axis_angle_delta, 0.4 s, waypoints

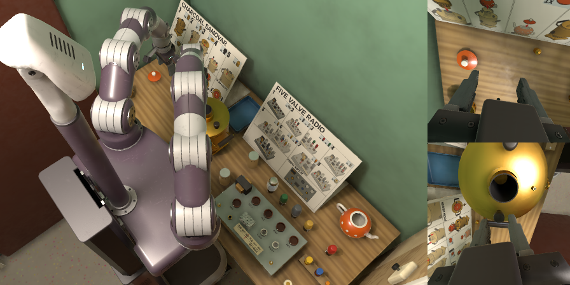R 368 228 289, 0 0 -100, -95 -30 0, 33. L 416 506 143, 1 0 -100, 0 -100 0, 66. Base. Camera -80 -465 1483, 28 37 -88, 78 -62 -2

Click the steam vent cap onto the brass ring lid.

right position: 0.7 -8.1 2.1; rotation: -0.02 0.07 1.00 9.3; gripper: 0.6
left position: 2.2 -7.3 -7.2; rotation: 0.47 -0.88 -0.01 0.3
base: 0.0 -0.1 0.0
